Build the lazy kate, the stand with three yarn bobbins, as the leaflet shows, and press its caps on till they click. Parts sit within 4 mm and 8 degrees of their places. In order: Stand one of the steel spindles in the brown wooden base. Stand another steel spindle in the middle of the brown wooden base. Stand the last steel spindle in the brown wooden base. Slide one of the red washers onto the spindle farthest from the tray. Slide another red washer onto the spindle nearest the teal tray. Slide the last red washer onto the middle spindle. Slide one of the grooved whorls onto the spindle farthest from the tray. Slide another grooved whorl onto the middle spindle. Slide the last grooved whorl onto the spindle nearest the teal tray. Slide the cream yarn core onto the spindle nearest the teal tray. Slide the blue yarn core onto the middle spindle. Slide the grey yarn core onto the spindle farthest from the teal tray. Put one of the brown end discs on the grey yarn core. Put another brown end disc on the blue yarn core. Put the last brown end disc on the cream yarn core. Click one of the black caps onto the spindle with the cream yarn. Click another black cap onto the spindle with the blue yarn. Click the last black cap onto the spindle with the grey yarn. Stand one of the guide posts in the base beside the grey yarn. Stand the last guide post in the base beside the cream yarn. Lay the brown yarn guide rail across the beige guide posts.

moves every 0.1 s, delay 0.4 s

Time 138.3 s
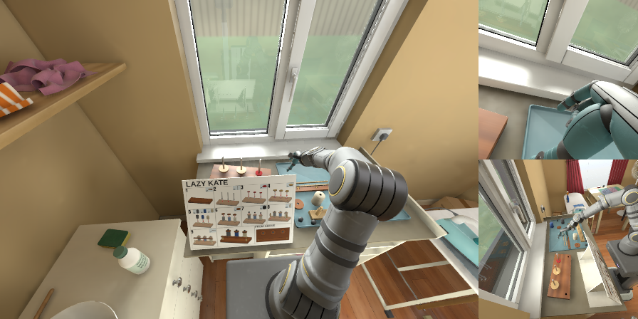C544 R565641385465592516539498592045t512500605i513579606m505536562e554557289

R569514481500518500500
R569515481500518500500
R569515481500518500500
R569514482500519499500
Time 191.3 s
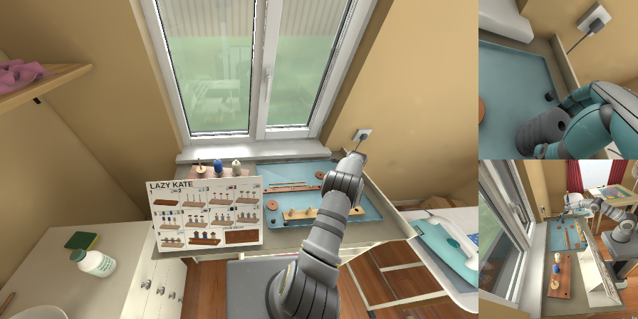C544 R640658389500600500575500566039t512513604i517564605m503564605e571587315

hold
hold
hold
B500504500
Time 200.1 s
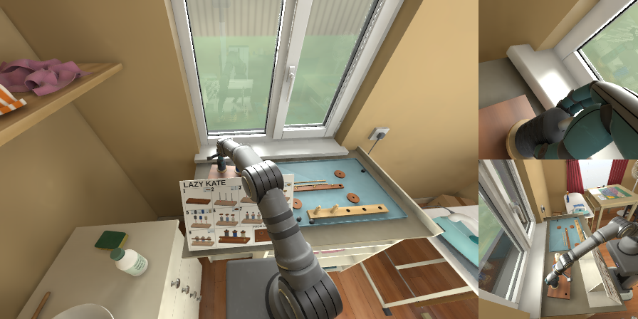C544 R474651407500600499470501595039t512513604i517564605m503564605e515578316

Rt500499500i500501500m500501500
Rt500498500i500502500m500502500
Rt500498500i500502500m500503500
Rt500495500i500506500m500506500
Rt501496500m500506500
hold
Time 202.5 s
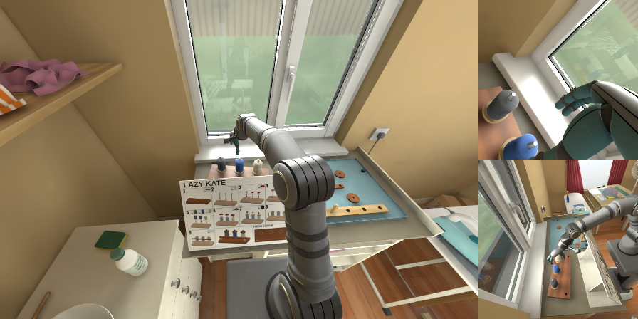C544 R497618396500600501466499594067t513499605i518579605m503579605e529557300

R565490466499496499500
R565490466499496499500
R565490466500497500500
R566492466500497500500
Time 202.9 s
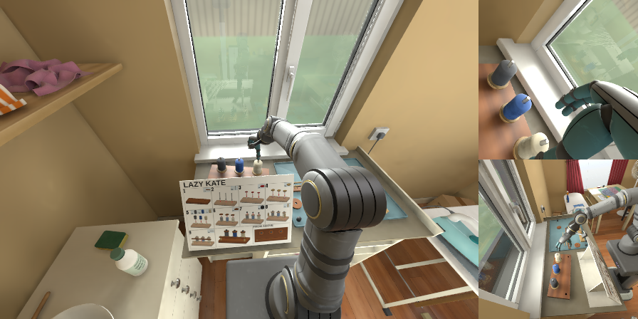C544 R518615384500600500463499593067t513499605i518579605m503579605e537550287

R566496466500496500500
R564505467499496500500
R561517469499496500500
R552535474499497500500
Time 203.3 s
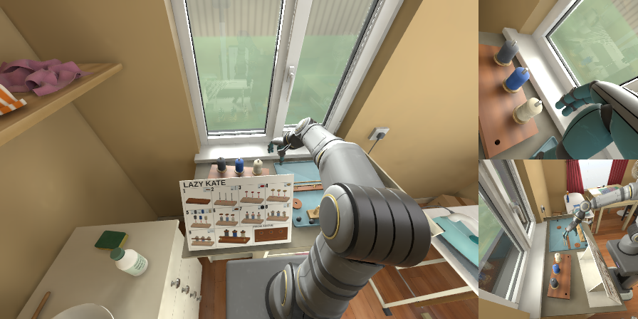C544 R540611373500600501459499591067t513499605i518579605m503579605e540548276

R541550480
R526562487
R515568492
R507571496
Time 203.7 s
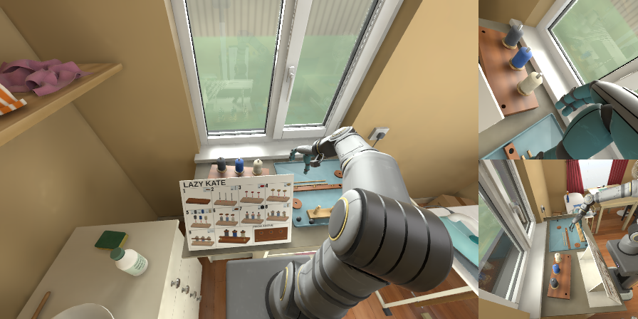C544 R561614363500600501455499589067t513499605i518579605m503579605e542547272

R503572499
R501572500
R500569500
R500559499
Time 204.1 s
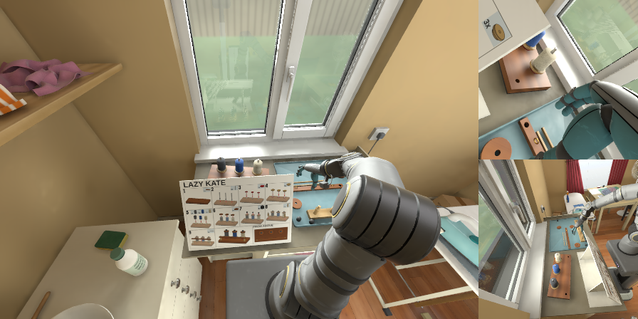C544 R570634358500600500454500589067t513499605i518579605m503579605e546548279

R500545500
R500527500
R500513500
hold
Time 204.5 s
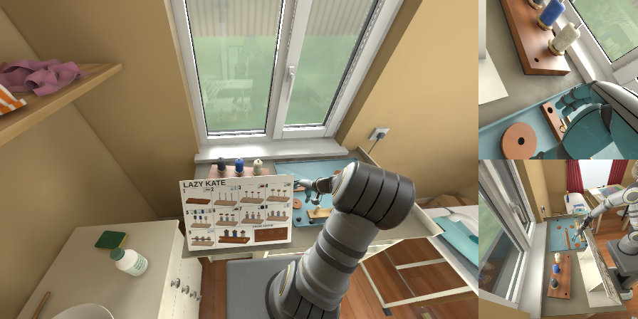C544 R570657358500600500454500589067t513499605i518579605m503579605e553553291

hold
hold
hold
hold
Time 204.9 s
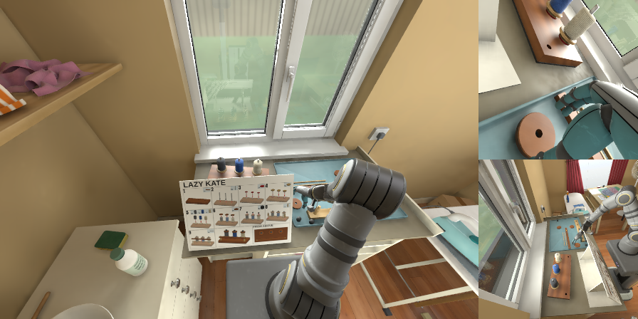C544 R570667358500600500454500589067t513499605i518579605m503579605e557558297

hold
R499500501
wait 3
R500507501
R500515501
R500520501
R500519500
R500512500
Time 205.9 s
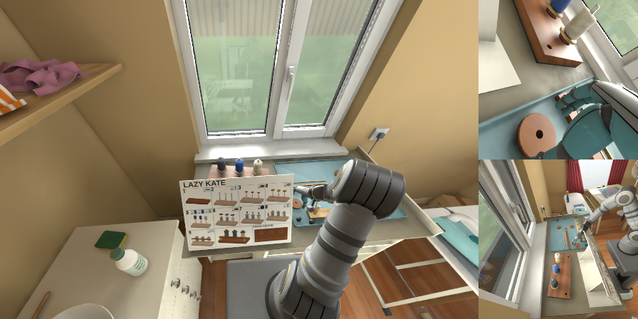C544 R570667358500600500454500589067t513499605i518579605m503579605e557558297

hold
hold
R500501500t500503500i500497500m500497500
Rt500505500i500494500m500495500
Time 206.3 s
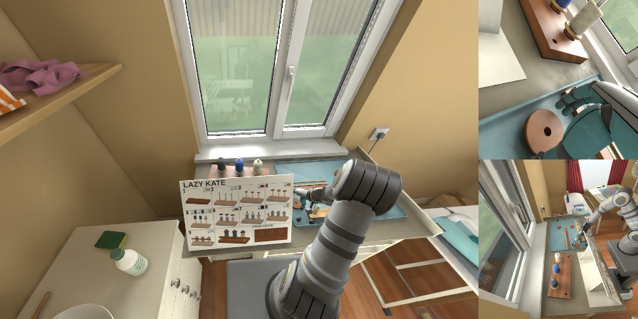C544 R570672358500600500454500589067t513499605i518579605m503579605e560561300

hold
Rt500505500i500494500m500495501
R500501500t500505500i500494500m500495500
Rt500505500m500495500
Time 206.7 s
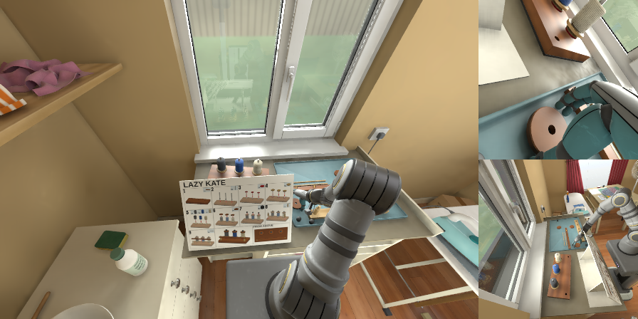C544 R570674358500600501454500589065t513500605i518578605m503578605e560561301

Rt499500500i500499500
Rt500499500m500495500
Rm500495500
hold
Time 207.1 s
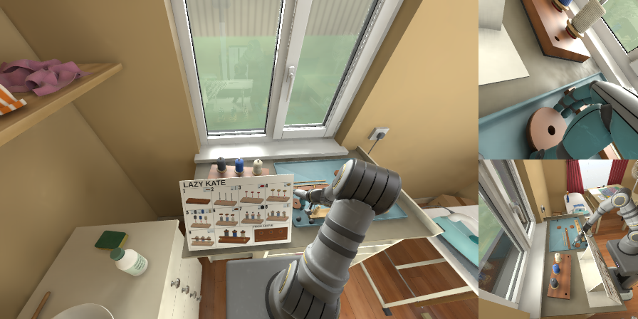C544 R570673358500600501454500589056t513504604i518571605m503574605e560561300

Rt500505500i500498500m501500500
Rt500511500i500495500m500499500
Rt501515500i500492500m500498500
Ri500491500m500497500
Rt501514499i500491499m500495499
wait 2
R500490500
R500477500
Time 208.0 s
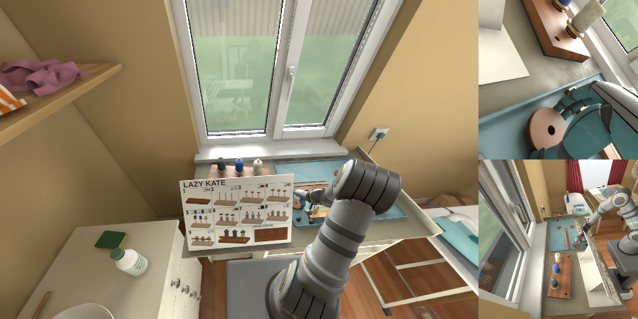C544 R570673358500600500454500589052t513506605i518570605m503570605e560561301

R500458501
R500445501
R500437500
R499434500
R495433503
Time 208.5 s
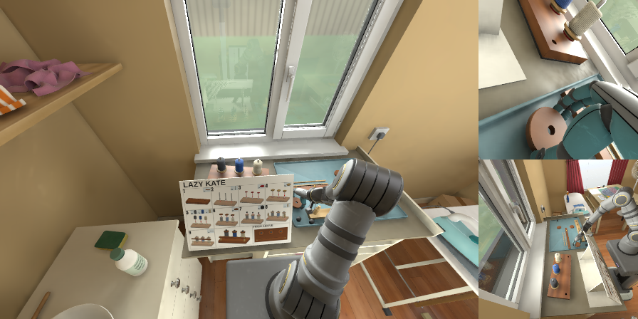C544 R569669358500600500454500589051t513506604i518570605m503570605e559560299

R489434507
R478440514
R467449520500501500500
R456463526500503500500
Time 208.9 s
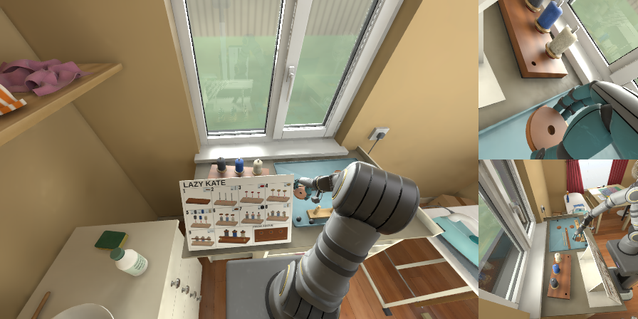C544 R569649358500600501454500589051t513506604i518570605m503570605e551552288

R448476531500504500500
R443488533500504501500
R441495535500503501500
R441499535500503501500
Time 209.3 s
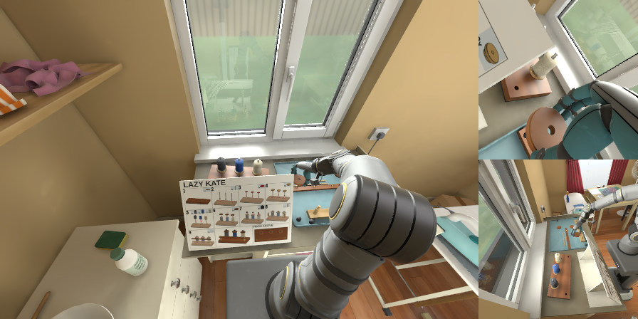C544 R562629363501600500454500589051t513506604i518570605m503570605e545548279

R441501535500503500500
R441501535500504500500
R440502535
R440502535501503501500
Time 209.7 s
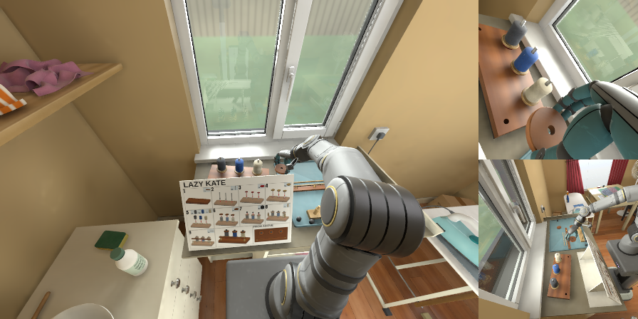C544 R543625373500600500458500591051t513506604i518570605m503570605e542548279

R440502535501503501500
R441501534501504500500
R441501534501504500500
R441501534501504500500
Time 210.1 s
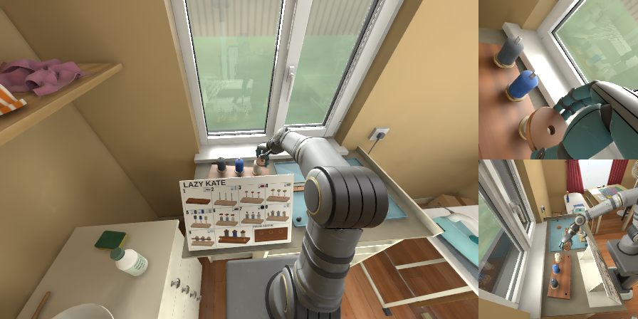C544 R523626385501600499461501592051t513506604i518570605m503570605e539550288

R441502534
R443502534501503500500
R446503532501503500500
R456507526500503500500
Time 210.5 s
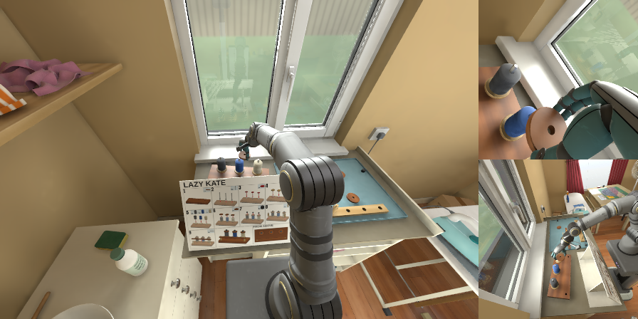C544 R503626396501600499465501594051t513506604i518570605m503570605e532556298

R469511519
R484510510
R494506505501501501500
hold
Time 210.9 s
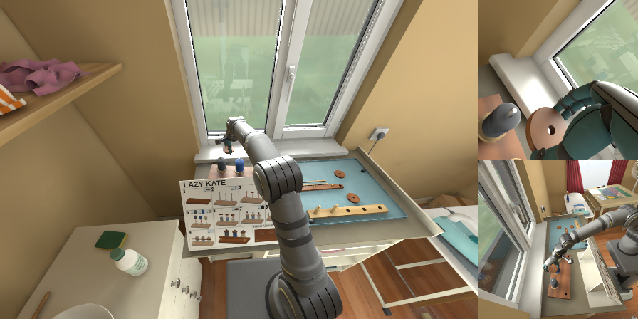C544 R484627407501600500469501595051t513506604i518570605m503570605e521566308

R501500500
hold
hold
R497508496
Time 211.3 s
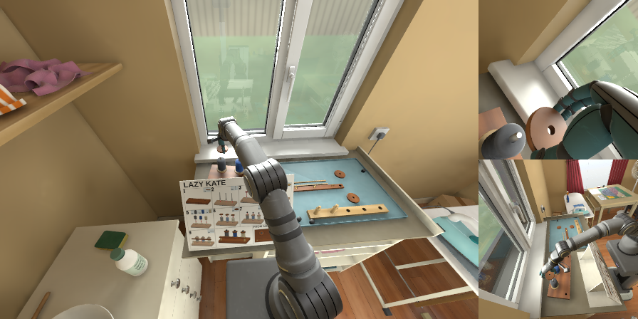C544 R478630410501600500470501595051t513506604i518570605m503570605e516574313

R493517493500500501500
R491522491
R492521493
R496518495
R499516498
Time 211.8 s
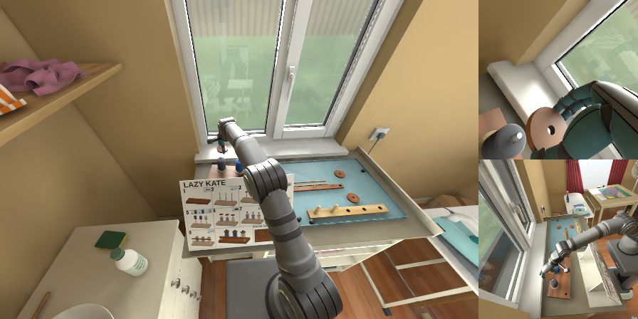C544 R477630410500600500470500596051t513506604i518570605m503570605e516573313

R500510499
hold
R501501500
hold
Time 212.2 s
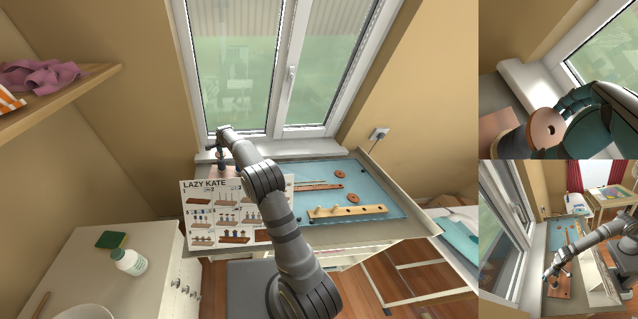C544 R475638407499600500470500596051t513506604i518570605m503570605e514574312

hold
hold
hold
hold
hold
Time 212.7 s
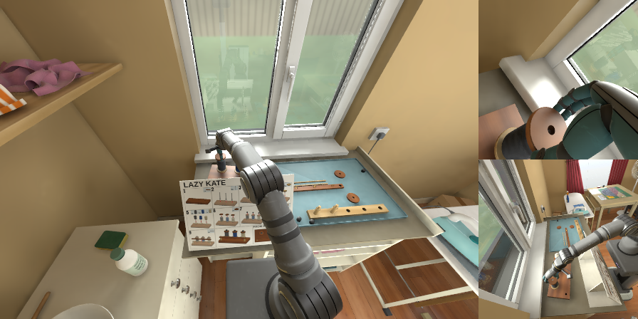C544 R474640407499600500470500596051t513506604i518570605m503570605e514574313

R501504499
R501508499
R501512499
R501512500
R501509500
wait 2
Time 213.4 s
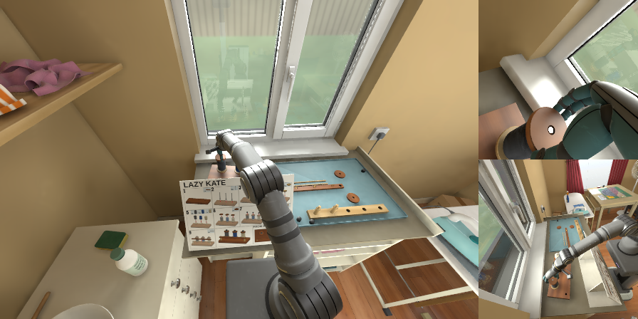C544 R474642407499600500470500596051t513506604i518570605m503570605e514574313

hold
hold
Rt500507500i499495500m501498500
Rt500501500i500499500m500499500
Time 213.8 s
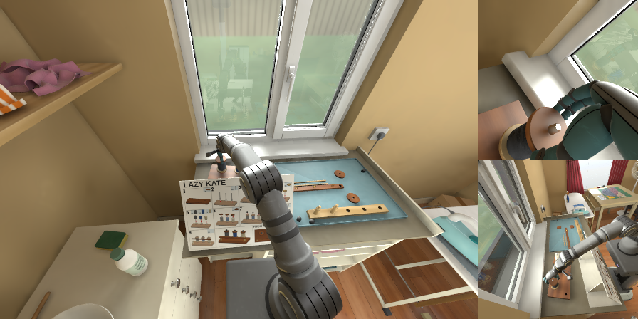C544 R474645407499600500470500596051t513506604i518570605m503570605e513575313

Rt500499500i500501500m500501500
Rt500499500i500502500m500502500
Rt500498500i500502500m500503500
Rt500498500i500503500m500503500
Rt500495500i500506500m500506500
Rt500497500
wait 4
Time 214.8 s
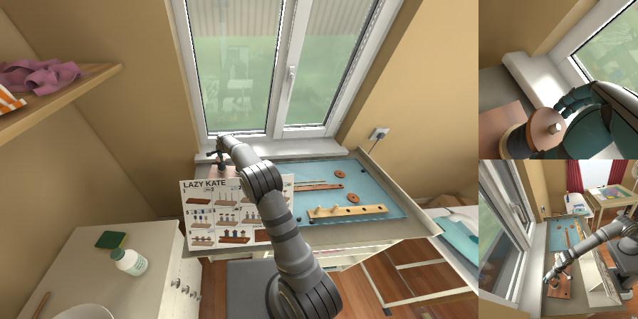C544 R474645407499600500470500596059t512502604i518574605m503574605e513575313

R501487500
R502474500
R504456499
R509447498t500499500i500501500m500502500
R523454495500503500500
R539471491500507500500e511476481
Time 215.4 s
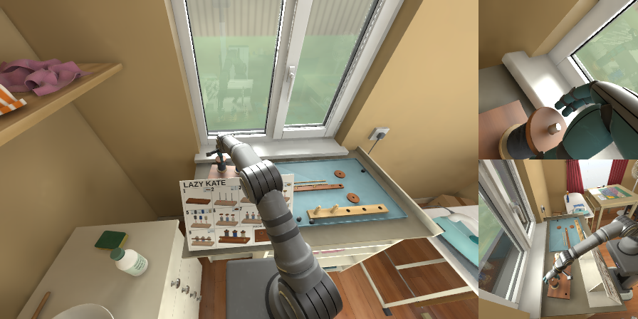C544 R474644407499600500470500596065t512500604i518578605m503578605e513575313

R554491487499511500500e514474478
R563504484499513500500
R569511483500513500500
R571513483500513500500
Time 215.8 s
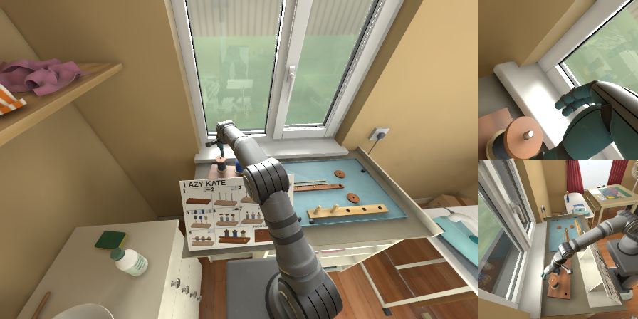C544 R477629406499600500471500596066t512500604i518578605m503579605e516570310

R571514483500513500500
R571514483499514500500
R571514483499514500500
R571514483499514499500
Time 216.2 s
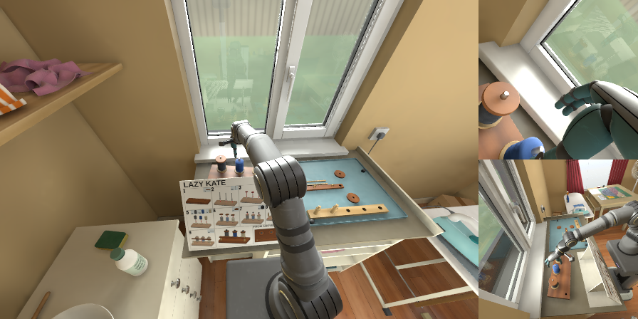C544 R496628402499600500484500599067t512499604i518578605m503579605e521561303

R571513483500513499500
R570514482500513499500
R570514482500513500500
R570514483499513500500
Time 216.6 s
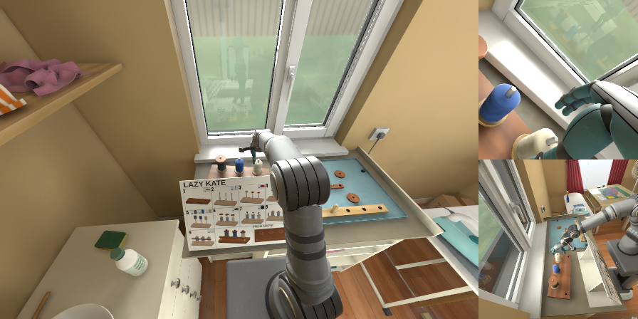C544 R519633397499600500499500600067t512499604i518578605m503579605e528556298

R571514483499513500500
R571514483499514500500
R570514483500514500500
R570514483500514499500
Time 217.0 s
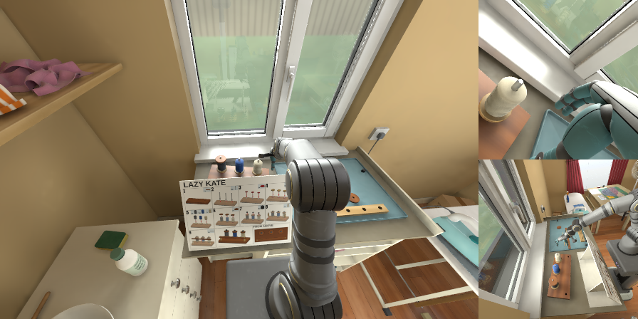C544 R543638391499600501514500599067t512499604i518578605m503579605e534554296

R570514483500513499500
R571514483500513499500
R571514482500513500500
R570513482500513500500
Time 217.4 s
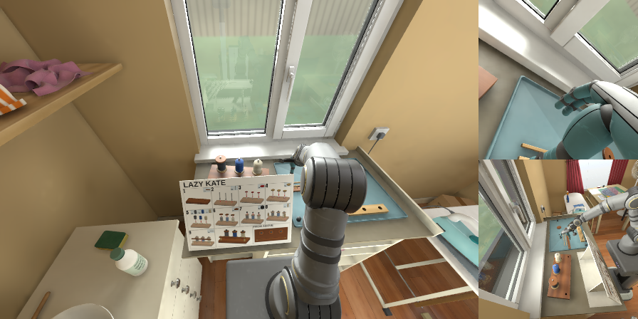C544 R566642386499600500530500595067t512499604i518578605m503579605e541554296

R570514482500513500500
R570514483500514499500
R570514483500514499500
R570514483500514499500
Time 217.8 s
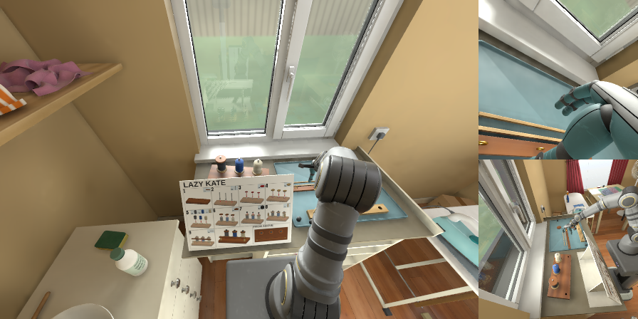C544 R590647380499600500544500590067t512499604i518578605m503579605e549557298

R569514483500513500500
R567514483500513500500
R559517485500512499500
R549521488500510499500
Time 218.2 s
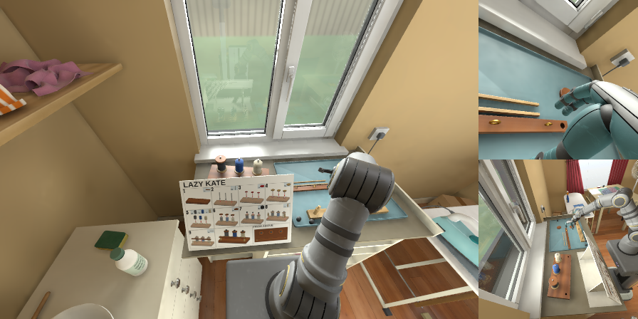C544 R613652375500600500557500582067t512499604i518578605m503579605e559561301

R534527492
R520530495501503499500
R509524498
hold
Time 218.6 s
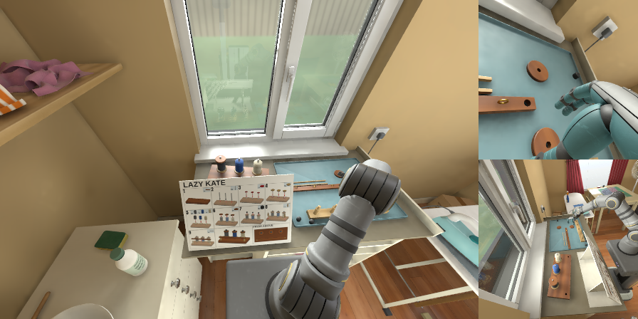C544 R635657369499600500569501572067t512499604i518578605m503579605e569569304

R500504500
hold
hold
hold
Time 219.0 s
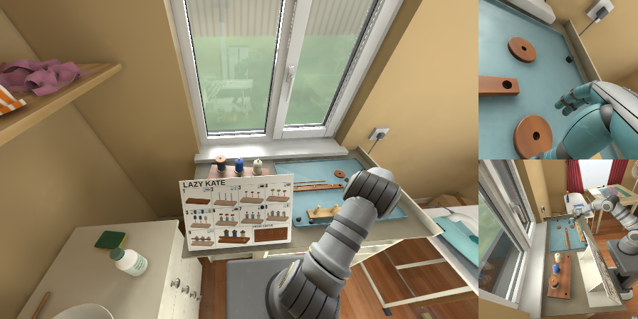C544 R644666367500600500573500569067t512499604i518578605m503579605e575577306

hold
hold
R499500501
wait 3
R499507500
R499515500
R499519500
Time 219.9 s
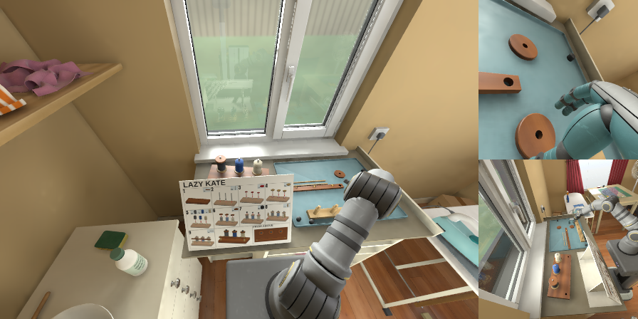C544 R644667367500600500573500569067t512499604i518578605m503579605e576577306

R500518500
R500512500
hold
hold
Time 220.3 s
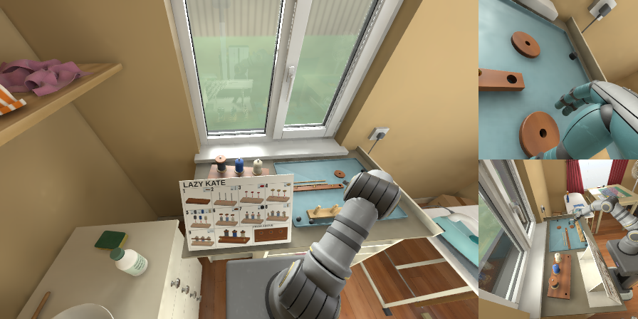C544 R644670367500600500573500569067t512499604i518578605m503579605e576578306

R499501500499501501500t500503500i500496500m500497500
Rt500506500i500494500m500494500
Rm500494501
R500501500500500500500t500505500i500494500m500494501
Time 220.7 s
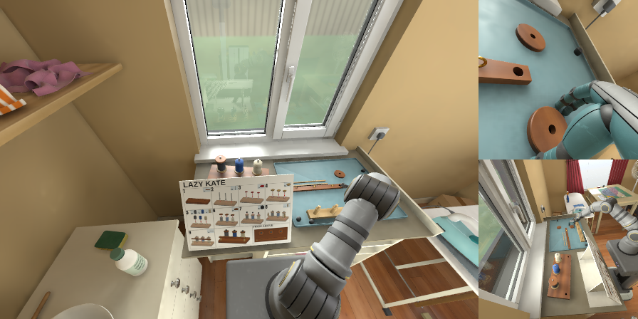C544 R644674367500600500573499569067t512499604i518578605m503579605e578581307

Rt500505500i500494500m500495501
Rt500505500i500494500m500495500
Rt501500500i499500500m500495500
Rm500495500
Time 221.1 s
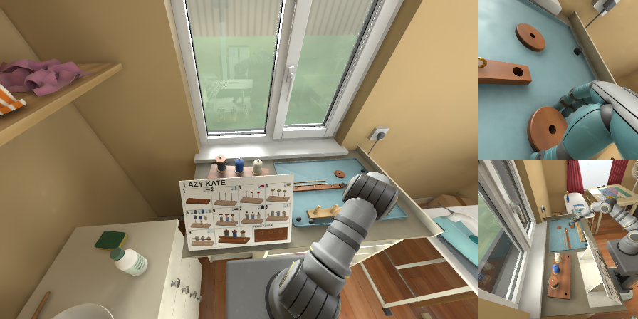C544 R644674367500600500573500568058t512504604i518574605m503576605e577581307

R499501500m500495500
Ri500499500m500495500
Rm500495500
Rt500501500m501500500
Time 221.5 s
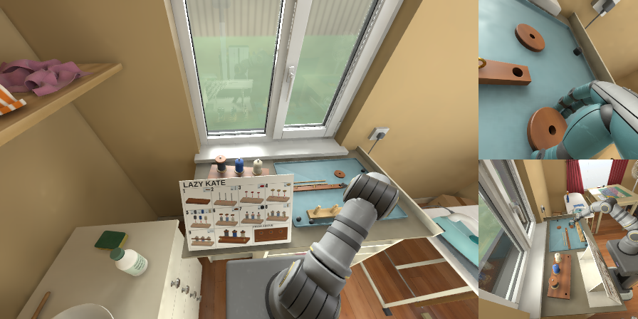C544 R644673367500600500573500568055t512505604i518572605m503573605e578581307

Rt500507500i500496500m500499500
Rt500512500i500493500m500498500
Rt500515500i500492500m500496500
Rt500513500i500492500
Rt500513499i500491499m500494499
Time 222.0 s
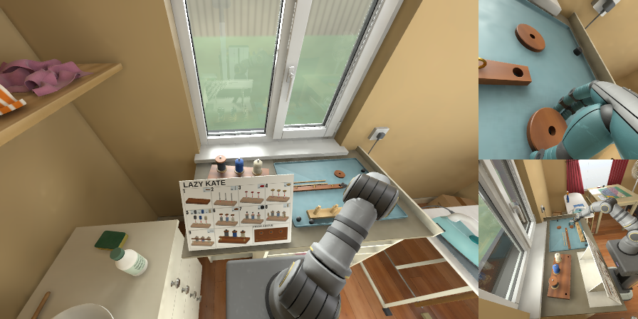C544 R644674367500600500573500568054t513505604i518571605m503571605e577581307

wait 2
R500489500
R498477501
R489464504500498500500
R476460507500496500500
R459465512500493500500
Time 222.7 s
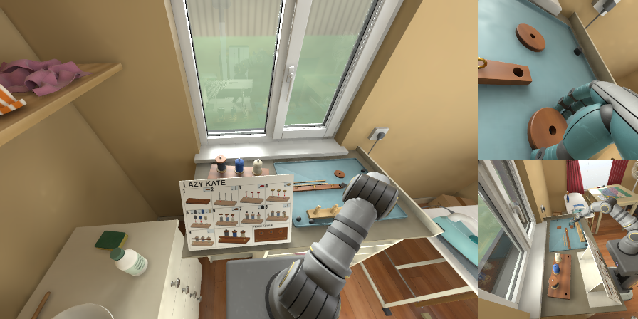C544 R644673367500600500573500568051t513507605i518570605m503570605e577581307

R445473516500490500500
R437480519500489500500
R434483520499488500500
R433483520499488501500
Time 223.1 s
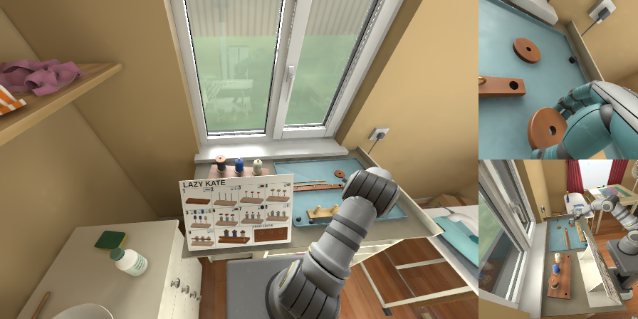C544 R641664368500600500572500569051t513507605i518570605m503570605e573575306

R433483520499488501500
R433483519500488501500
R433484519500488500500
R433484519500488500500
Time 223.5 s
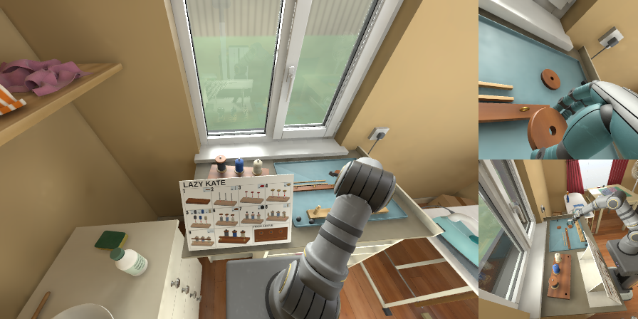C544 R622656373500600500564499577051t513507605i518570605m503570605e563566304

R433483520500488500500
R433483520500488501500t502513499i499492500m501495500
R433483520500488501500
R433484520499488501500
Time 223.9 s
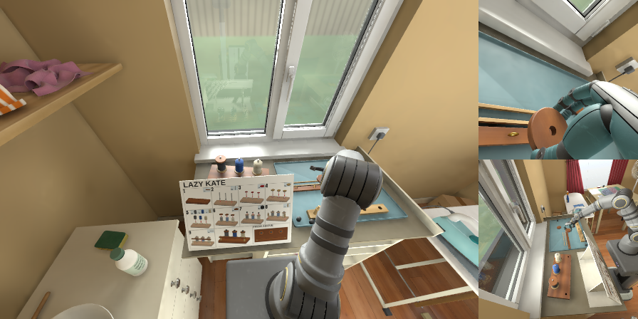C544 R600651380500600500552500585051t513507605i518570605m503570605e552560302

R434483520500489500500
R434483520500488500500
R434483520500488500500e475500499
R433483520500488500500
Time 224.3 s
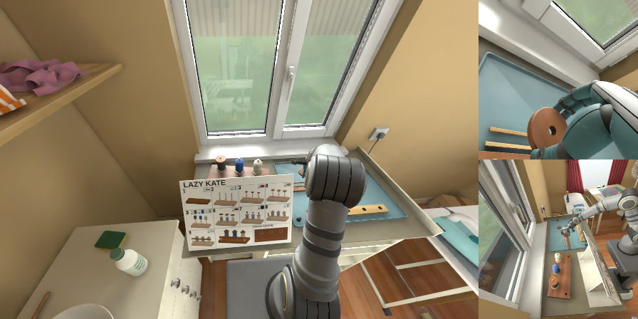C544 R577645386500600500540500592051t514507605i518570605m503570605e543557300

R433483520500488500500
R433483519500488501500t499513499
R434483519500488501500
R434483519500488501500
